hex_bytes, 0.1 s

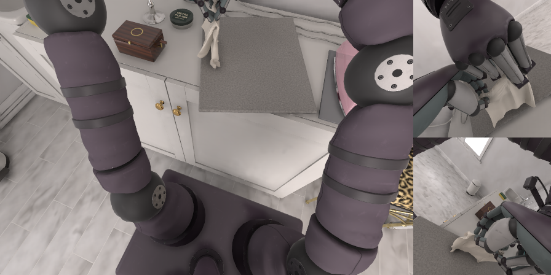R 21 320 526, -4 100 0, -100 -4 8, 0, tips 16 37 139, 24 50 141, 7 47 140, -9 36 57, -23 36 52. L 21 342 615, 2 100 0, -100 2 9, 0, tips 16 -38 138, 24 -51 140, 6 -51 139, -9 -36 58, -23 -35 52. Camera 1357, 0 89 46, 100 0 0

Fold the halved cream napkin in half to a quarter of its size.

7F170182F800800800FFF8008008008008008008008008008008008008008008007F170D83B800800800FED800800800800800800800800800800800800800800800
